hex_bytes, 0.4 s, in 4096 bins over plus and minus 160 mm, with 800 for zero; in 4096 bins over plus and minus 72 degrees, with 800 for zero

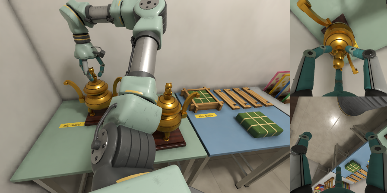R 420 231 0, 0 100 0, -28 0 96, 142, tips 0 -82 147, 71 41 147, -71 41 147. L -249 261 514, 0 100 0, 7 0 -100, 40, tips 0 28 146, 24 -14 146, -24 -14 147. Base. Head 74 37. Camera 519, 0 60 80, 100 0 0

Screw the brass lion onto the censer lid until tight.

8008008008008008000008008008008008008008008008007FB8037FD8017F92ACB75800800800800800800800800800800800800800800
